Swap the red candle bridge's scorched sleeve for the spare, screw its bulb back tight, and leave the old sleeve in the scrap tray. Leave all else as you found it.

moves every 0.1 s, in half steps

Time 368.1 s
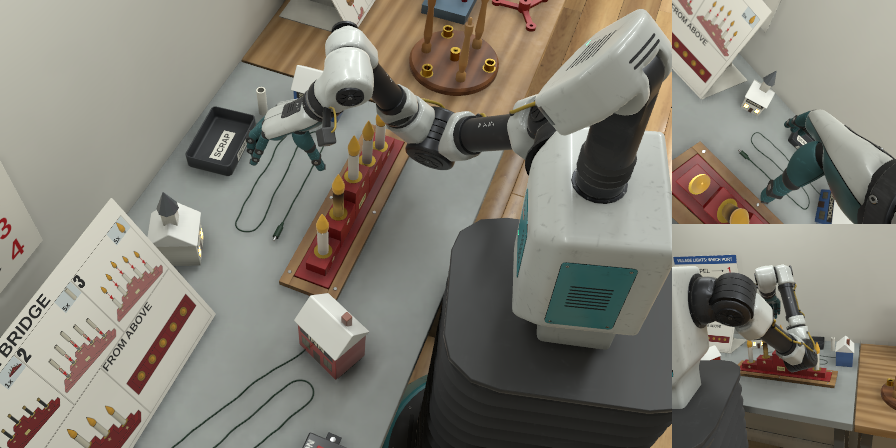C552 R478755479500600500401500515096t515488623i521606624m504606625r487607622l472604602e546766502

R502496496
hold
Ri501500500r500489501l500498501
Ri502500500m501500500r500458494l502476507
Ri502500500m502500500r502437467l506446496
Rm502500500r503451448l507440468
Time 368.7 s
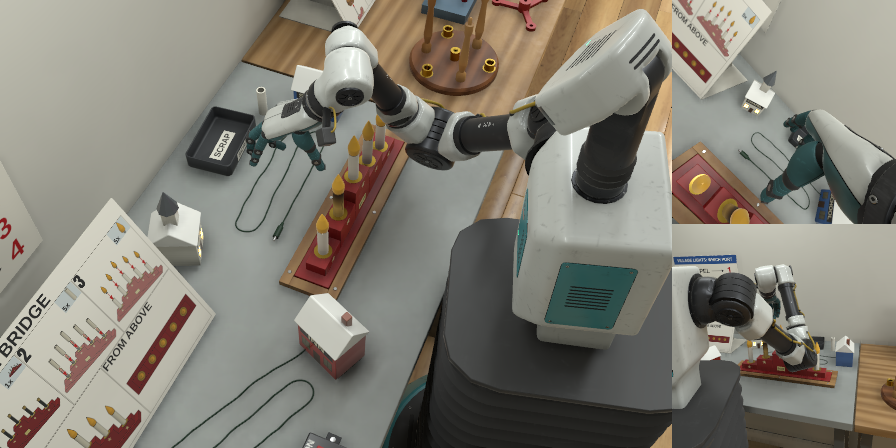C552 R478755479500600500401500515096t515488623i523605624m505606625r489549601l476561605e546766502

Rl505463455
Rl501490466
hold
Rr500500498l500502495
R501490498r500501496l501501497
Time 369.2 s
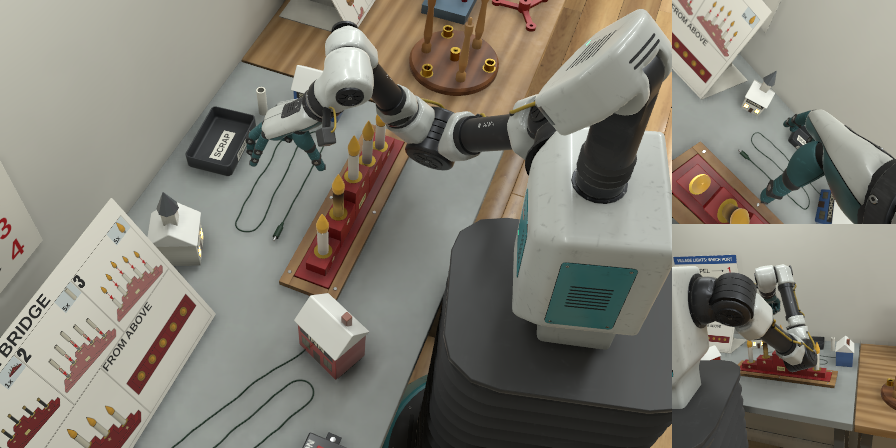C552 R478755479500600500401500515096t515488623i523606624m506606625r490540569l478539561e546766502

R503476499e505478504
R503460499r500500498l500500499e508462501
R502454496r500500499e512454498
R502470496e512468498
hold
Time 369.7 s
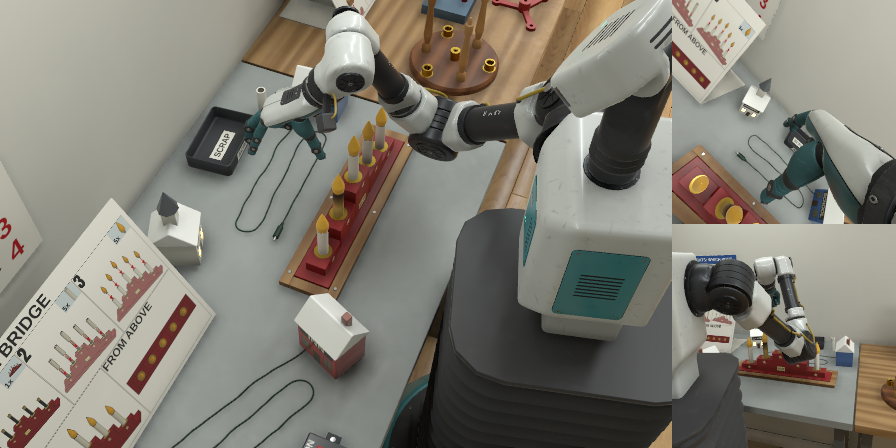C552 R478747479500600500401500515096t515488623i523606624m506606625r490540566l479539560e546758501

R501498498
R501496498
R501490498
R502488496e503490503
R502486496e506488502
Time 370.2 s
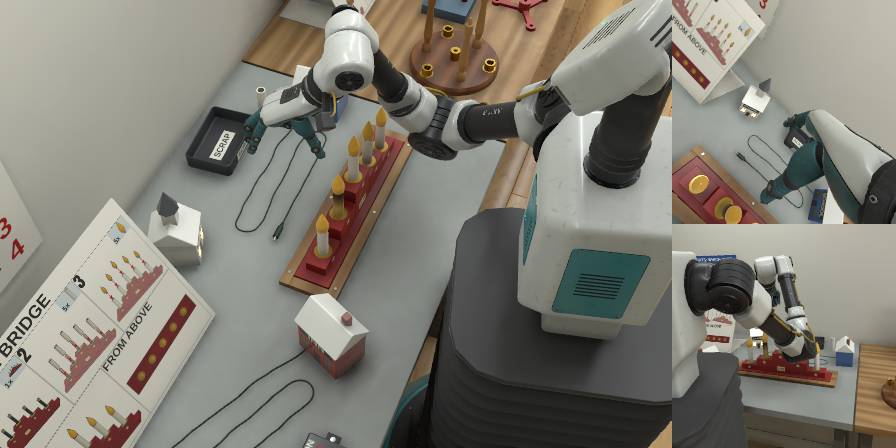C552 R478747479500600499401500515096t515488623i523606624m506606625r490540566l479539560e546758501

R502486496e506488502
R502488496e506490502
R502488496e505490504
R501486498e505488504
R501486498e505488504
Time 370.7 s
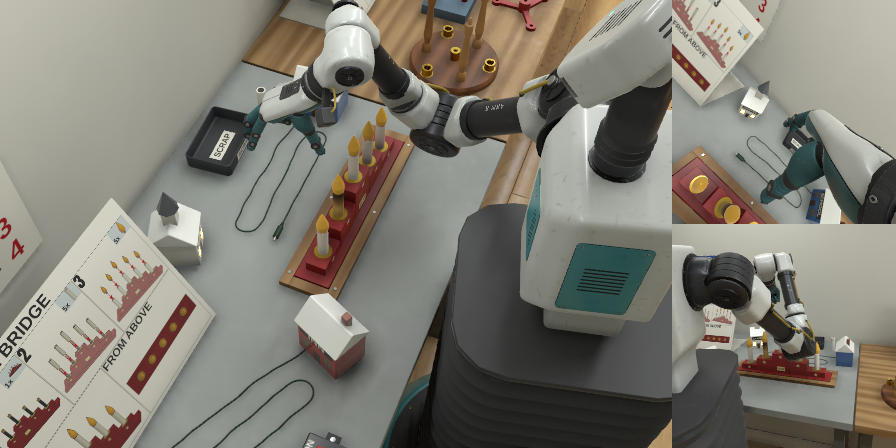C552 R478744479500600499401500515096t515488623i523606624m506606625r490540566l479539560e547755501

R502486496e503488503
R502488496e503490503
R503490497e505492504
hold
R501492498
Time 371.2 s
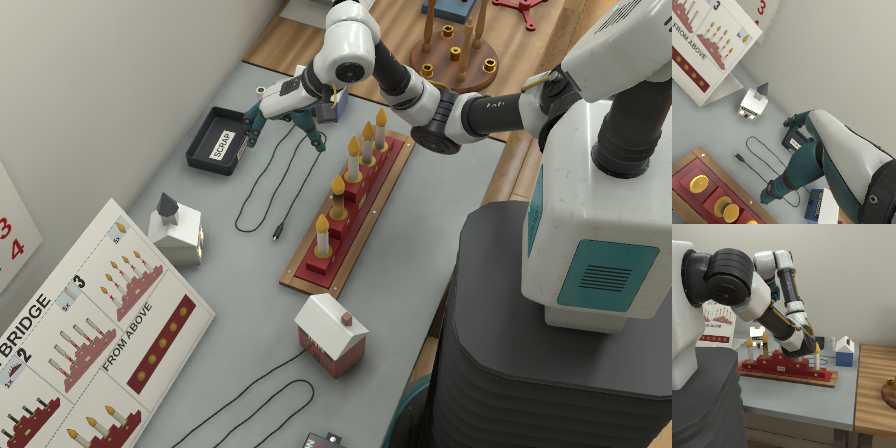C552 R478742479500600500401500515096t515488623i523606624m506606625r490540566l479539560e547753501

R501494498
hold
hold
hold
B497499506
R502496496 B492497516
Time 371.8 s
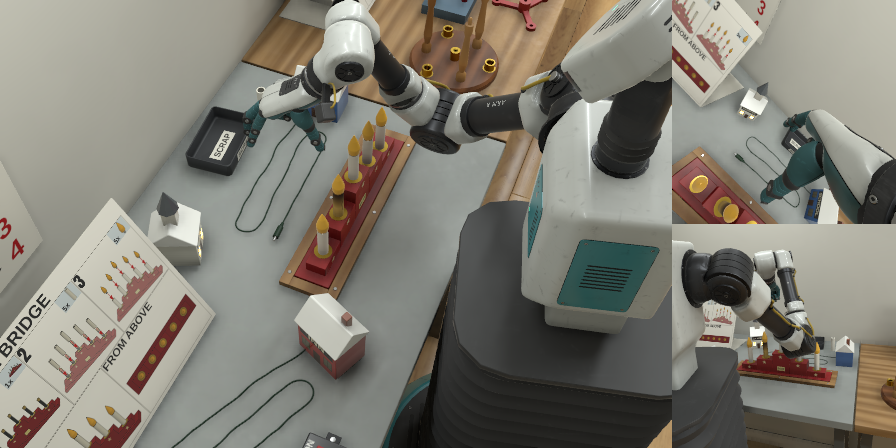C552 R478742478500600500401500514096t515488623i523606624m506606625r490540566l479539560e547753501

B486493529
B480490541
B474488552
B469486561
B466484570
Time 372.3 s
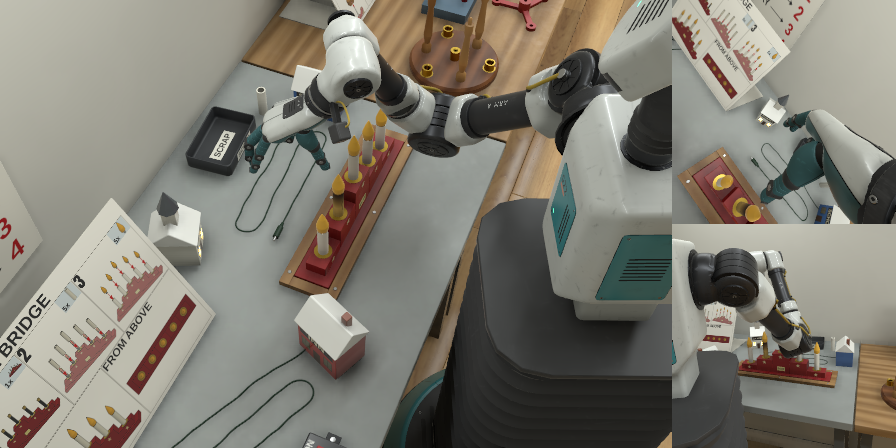C552 R481742464500600500400500498096t515488623i523606624m506606625r490540566l479539560e545753498

B464482574
B462481578
B462481579
B463481578
B463481576
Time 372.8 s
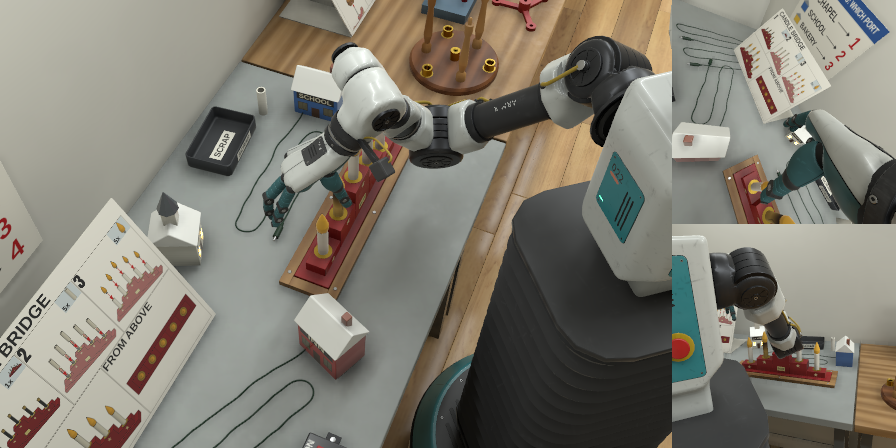C552 R489742443500600500404500473096t515488623i523606624m506606625r490540566l479539560e543753491

B466483569
B470486562
B474488554
B479490542
B485493531
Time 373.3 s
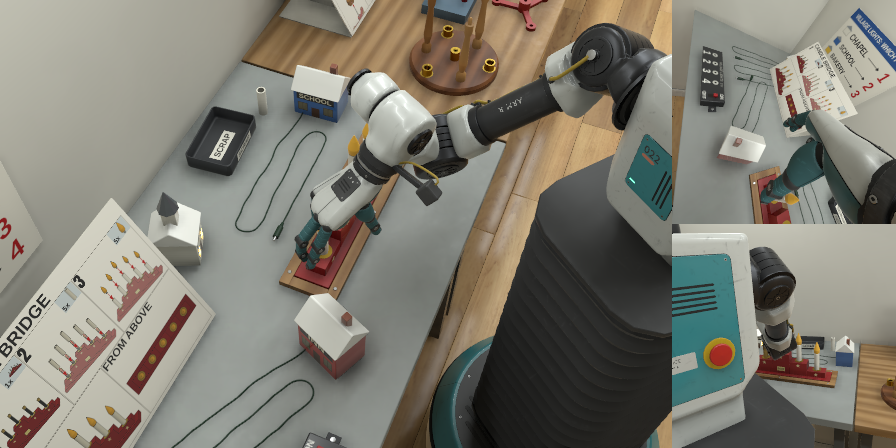C552 R503742426500600500413500451096t515488623i523606624m506606625r490540566l479539560e543753485

B491496518
hold
hold
hold
hold
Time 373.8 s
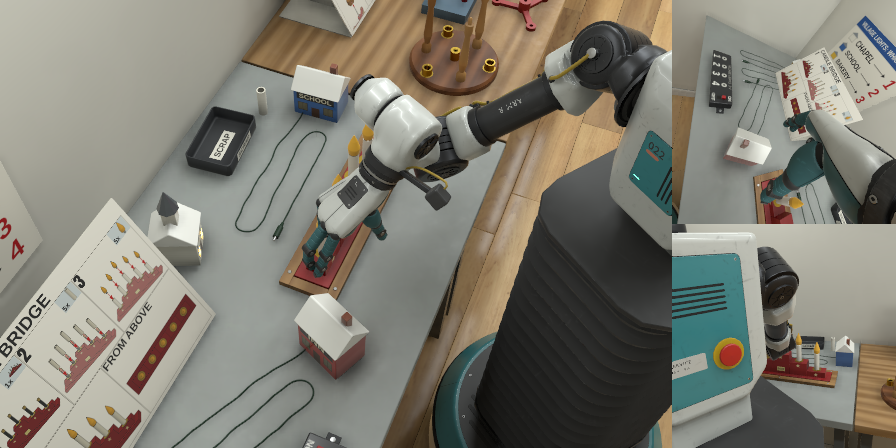C552 R505742423500600500415500448096t515488623i523606624m506606625r490540566l479539560e544753484

hold
hold
hold
hold
hold
R503494499
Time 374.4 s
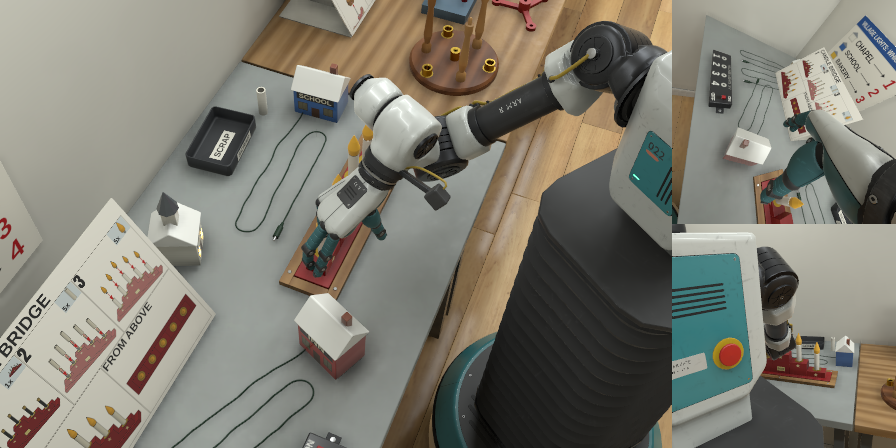C552 R504742423501600500415500448096t515488623i523606624m506606625r490540566l479539560e544753485

R503482499e500484506
R504466500e502468505
R504446500e503450503
R504438500e501444503
R503438499e499444502
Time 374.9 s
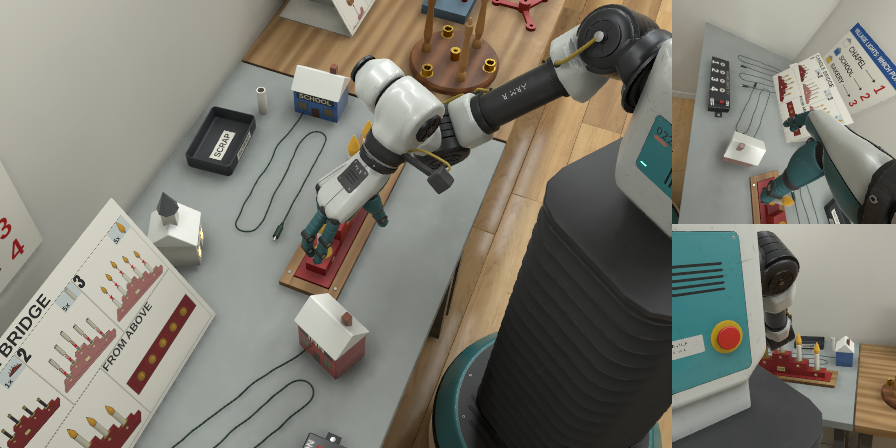C552 R505732424500600500415500448096t515488623i523606624m506606625r490540566l479539560e543745484

R503448499e503450503
R503454499e504454506
R503456499e504456506
R503458497e504456506
R503462497e508460508
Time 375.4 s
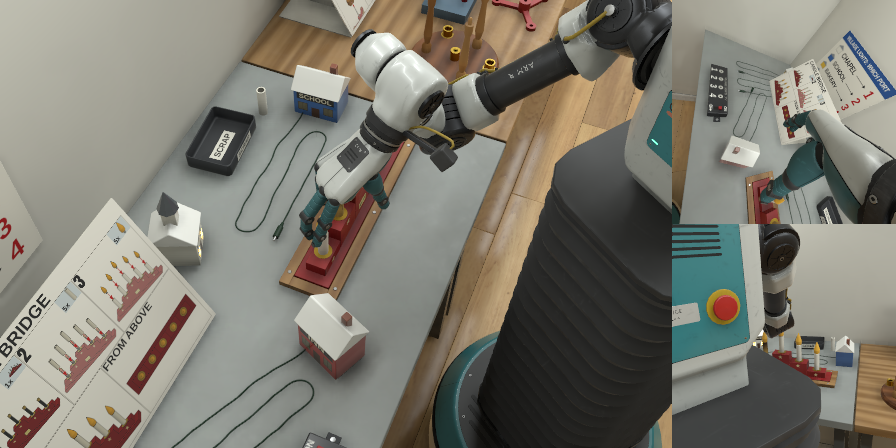C552 R504722424501600500415500448096t515488623i523606624m506606625r490540566l479539560e544734484

R503472497e509468510
hold
R503498499
hold
hold
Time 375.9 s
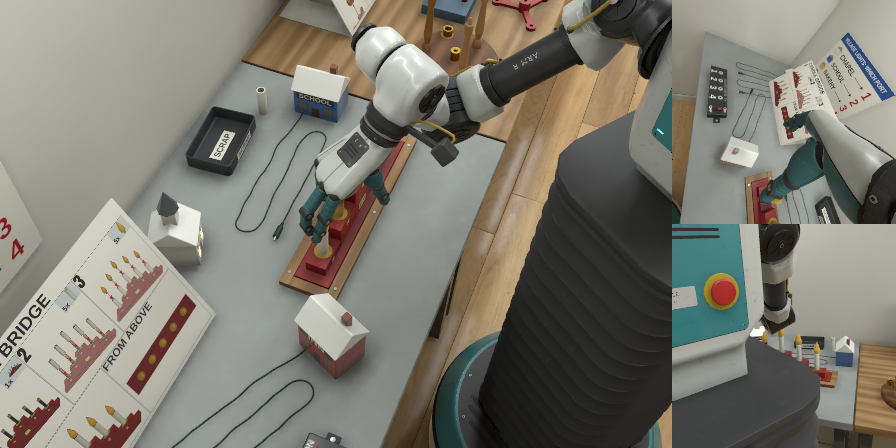C552 R504720424501600500415500448096t515488623i523606624m506606625r490540566l479539560e545730484

hold
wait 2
R503496497498502499500
R504496495496502498500
R503498493493504497500
R501500492491504496500
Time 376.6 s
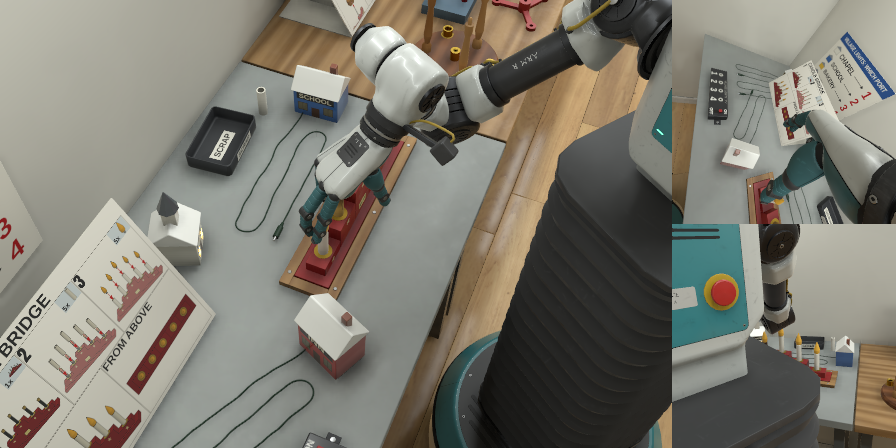C552 R505720423502600498414500449096t515488623i523606624m506606625r490540566l479539560e545730485

R502502490489506495500
R503500488485508494500
R504500484483510493500
R502500484480512492500
R503502482476512490500
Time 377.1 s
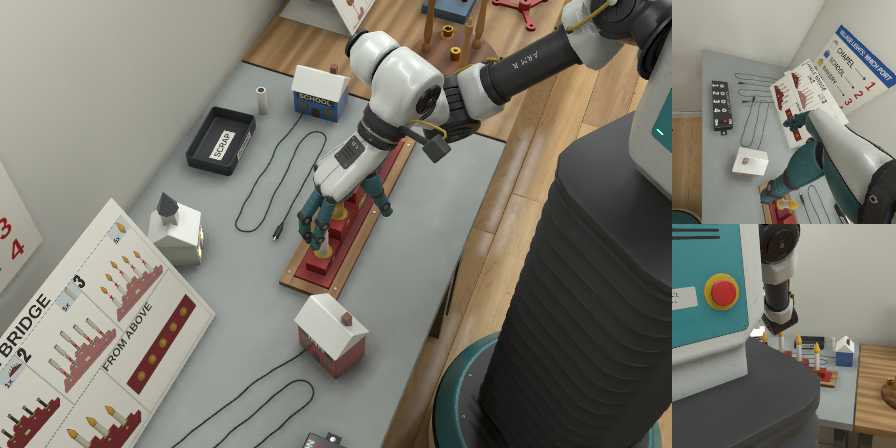C552 R505721419506599485411499455096t515488623i523606624m506606625r490540566l479539560e546731487

R504502480473514487500
R506500481471514486500
R507498479470516483500
R507498479467518480500
R506496476464520476500
